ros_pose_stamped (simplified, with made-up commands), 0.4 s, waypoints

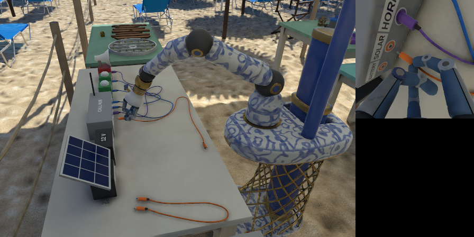R 632 -247 45, 46 -3 -89, -89 5 -46, 13, tips 0 28 102, 7 0 140, -8 1 141. Base. Camera 638 849 735, -20 -82 -54, -97 23 1
pose: {position: {x: 0.6316, y: -0.2468, z: 0.0450}, orientation: {x: -0.668, y: 0.705, z: -0.175, w: 0.162}}
gripper: {position: 0.0131}
thumb: {thumb_x: 0.0000, thumb_y: 0.0281, thumb_z: 0.1016}
index: {index_x: 0.0074, index_y: 0.0004, index_z: 0.1402}
middle: {middle_x: -0.0081, middle_y: 0.0011, middle_z: 0.1407}
base: {forward: 0.0000, left: 0.0000, turn_left: 0.000}

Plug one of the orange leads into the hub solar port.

pose: {position: {x: 0.6383, y: -0.2455, z: 0.0446}, orientation: {x: -0.669, y: 0.706, z: -0.171, w: 0.158}}
gripper: {position: 0.0102}
thumb: {thumb_x: 0.0000, thumb_y: 0.0282, thumb_z: 0.1021}
index: {index_x: -0.0055, index_y: -0.0008, index_z: 0.1331}
middle: {middle_x: 0.0058, middle_y: -0.0009, middle_z: 0.1327}
